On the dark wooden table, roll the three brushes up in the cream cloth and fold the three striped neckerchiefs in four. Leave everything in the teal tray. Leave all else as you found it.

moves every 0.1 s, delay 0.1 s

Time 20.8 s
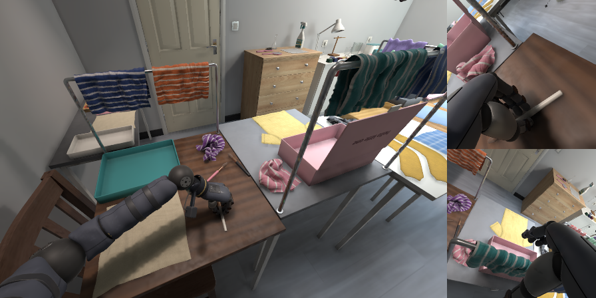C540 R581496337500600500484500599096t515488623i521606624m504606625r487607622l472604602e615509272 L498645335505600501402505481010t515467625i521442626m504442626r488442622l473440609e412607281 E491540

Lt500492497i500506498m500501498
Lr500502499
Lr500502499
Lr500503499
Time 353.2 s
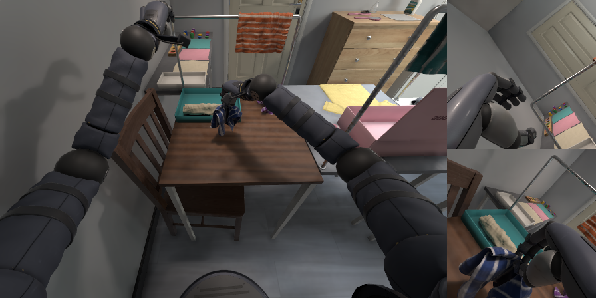C548 R503599396483593531455464582000t516544622i521558625m504556625r487552622l473554610e580585310 L457541416504556583498583444045t515483624i521423625m504423625r488422622l472421609e422581305 E496548

R499498522502517501500e479496507
R499498522502517500500
R499499522503516500500
R498499522502516501500
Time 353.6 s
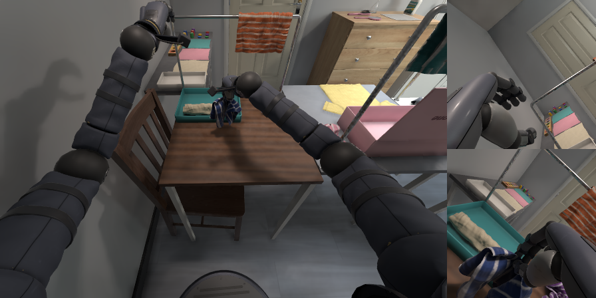C548 R503598406491593537478462590000t516544622i521558625m504556625r487552622l473554610e570584313 L457541416504556583498583444045t515483624i521423625m504423625r488422622l472421609e422581305 E496548

R499498521502516501500
R499499513502510500500
hold
hold
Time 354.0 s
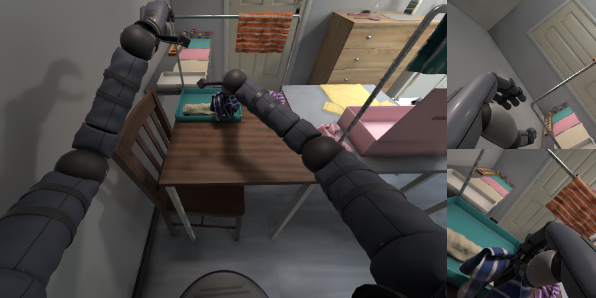C548 R503598415498591540497460591000t516544622i521558625m504556625r487552622l473554610e560581315 L457541416504556583498583444045t515483624i521423625m504423625r488422622l472421609e422581305 E496548

R501499499500500500500
hold
hold
hold
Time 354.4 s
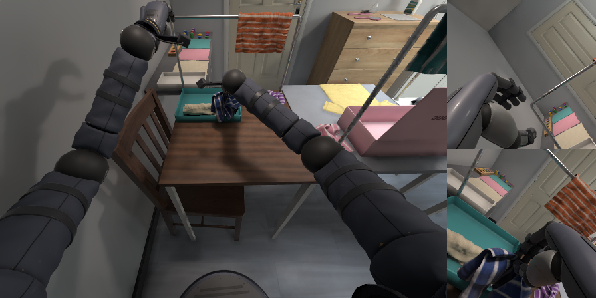C548 R503598415499591541497459591000t516544622i521558625m504556625r487552622l473554610e559581315 L457541416504556583497583444045t515483624i521423625m504423625r488422622l472421609e422581305 E496548

hold
R500500500
hold
hold
